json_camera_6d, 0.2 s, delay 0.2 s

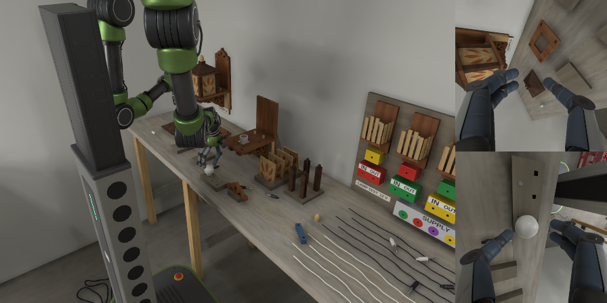R -85 54 1576, -20 94 27, -66 8 -75, 60, tips 0 -39 145, 12 38 147, -12 38 147. L -186 -220 1718, 27 21 94, -19 97 -17, 40, tips 0 29 146, 12 -28 146, -12 -28 147. Base. Camera 1711, -3 -87 -50
{"right": {"position": [-0.085, 0.054, 1.576], "rotation": [0.723, 0.329, -0.608, -0.662, 0.075, -0.746], "gripper": 0.060, "thumb": [0.000, -0.039, 0.145], "index": [0.012, 0.038, 0.147], "middle": [-0.012, 0.038, 0.147]}, "left": {"position": [-0.186, -0.220, 1.718], "rotation": [0.943, 0.135, -0.305, -0.192, 0.967, -0.166], "gripper": 0.040, "thumb": [0.000, 0.029, 0.146], "index": [0.012, -0.028, 0.146], "middle": [-0.012, -0.028, 0.147]}, "base": [0.000, 0.000, 0.000]}

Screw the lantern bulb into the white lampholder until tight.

{"right": {"position": [-0.084, 0.078, 1.590], "rotation": [0.722, 0.330, -0.608, -0.662, 0.076, -0.745], "gripper": 0.046, "thumb": [0.000, -0.031, 0.145], "index": [0.012, 0.031, 0.147], "middle": [-0.012, 0.031, 0.147]}, "left": {"position": [-0.186, -0.220, 1.719], "rotation": [0.943, 0.136, -0.304, -0.193, 0.967, -0.165], "gripper": 0.040, "thumb": [0.000, 0.029, 0.146], "index": [0.012, -0.028, 0.146], "middle": [-0.012, -0.027, 0.146]}, "base": [0.000, 0.000, 0.000]}
